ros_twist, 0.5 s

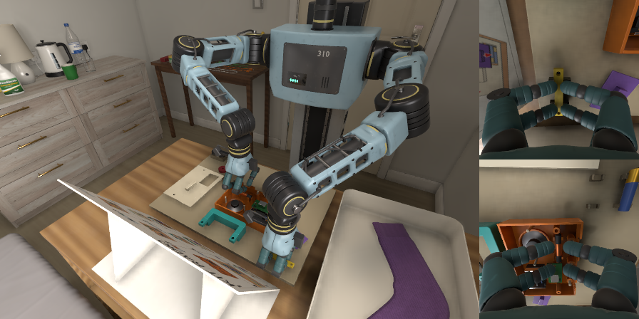R 459 -62 53, 0 1 -100, -100 2 0, 10, tips 19 -13 108, 19 13 107, -19 13 108, -19 -13 108. L 597 125 16, 0 0 -100, -100 1 0, 3, tips 19 9 109, 19 -10 109, -19 -10 109, -19 10 109. Base. Camera 914 242 563, -67 -45 -59, -53 85 -4

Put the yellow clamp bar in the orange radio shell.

right_twist: {linear: {x: -0.189, y: -0.084, z: 0.048}, angular: {x: 0.50, y: -0.01, z: 0.02}}
right_gripper: {position: 0.013}
right_thumb: {thumb_x: 0.000, thumb_y: -0.002, thumb_z: 0.002}
right_index: {index_x: 0.000, index_y: 0.003, index_z: 0.001}
right_middle: {middle_x: 0.000, middle_y: 0.002, middle_z: 0.001}
right_ring: {ring_x: 0.000, ring_y: 0.000, ring_z: 0.000}
left_twist: {linear: {x: -0.011, y: -0.022, z: 0.039}, angular: {x: 0.00, y: 0.00, z: 0.00}}
left_gripper: {position: 0.000}
left_thumb: {thumb_x: 0.000, thumb_y: -0.004, thumb_z: -0.002}
left_index: {index_x: 0.000, index_y: 0.006, index_z: -0.004}
left_middle: {middle_x: 0.000, middle_y: 0.006, middle_z: -0.002}
left_ring: {ring_x: 0.000, ring_y: -0.006, ring_z: -0.004}
cmd_vel: {linear: {x: 0.000, y: 0.000}, angular: {z: 0.000}}
